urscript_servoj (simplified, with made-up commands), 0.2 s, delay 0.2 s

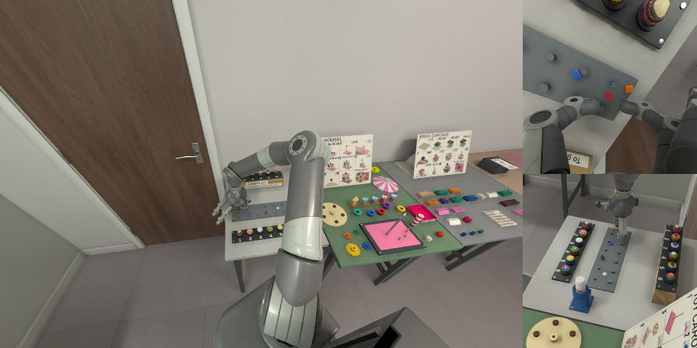R joints 50 54 51 104 -67 58 -78, 588 -100 32, 0 4 -100, 2 100 4, 30, tips 0 -28 158, 30 124 157, 0 25 161, -30 125 157. Torso joints 748. Camera 11 111 825, 64 -41 -66, -54 -84 0
servoj([0.8751, 0.9410, 0.8900, 1.8185, -1.1707, 1.0080, -1.3635])
rq_move(205)
set_thumb([0.000, -0.028, 0.158])
set_index([0.030, 0.124, 0.157])
set_middle([0.000, 0.025, 0.161])
set_ring([-0.030, 0.125, 0.157])
set_torso([0.748])

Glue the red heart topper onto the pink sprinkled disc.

servoj([0.8627, 0.9596, 0.8724, 1.8183, -1.1835, 0.9858, -1.3508])
rq_move(224)
set_thumb([0.000, -0.023, 0.158])
set_index([0.030, 0.124, 0.158])
set_middle([0.000, 0.019, 0.161])
set_ring([-0.030, 0.125, 0.156])
